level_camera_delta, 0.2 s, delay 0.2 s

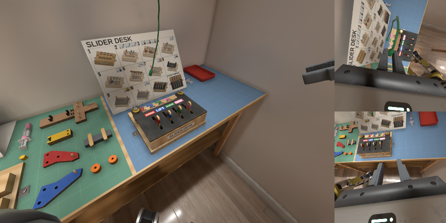R 281 105 219, -52 65 55, 73 0 69, 34. L -111 -37 436, 31 93 20, 56 -1 -83, 12. Base. Head 13 43. Camera 379, 0 68 73, 100 0 0

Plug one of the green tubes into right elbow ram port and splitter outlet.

R503505503498497498500 L518488479509514487488 B500500500
